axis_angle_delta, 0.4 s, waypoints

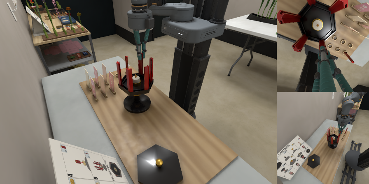R 443 138 257, 0 1 -100, 93 -36 0, 11. Base. Camera 809 723 594, -39 -67 -63, -85 53 -3

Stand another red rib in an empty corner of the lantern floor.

rotation: 0.08 0.79 -0.60 0.1; gripper: 2.4
base: 0.0 0.0 0.0
